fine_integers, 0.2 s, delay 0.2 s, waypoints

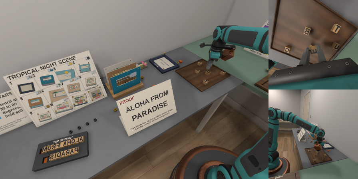R 551 -392 68, 0 2 -100, 55 -84 -1, 24. Base. Camera 253 432 632, 57 -37 -73, -59 -80 -6
55118,-39249,6820,-29950,-8951,-89,2402,0,0,0

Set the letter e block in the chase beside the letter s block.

57726,-26704,7749,-29419,-10061,-146,5,-2,-27,0
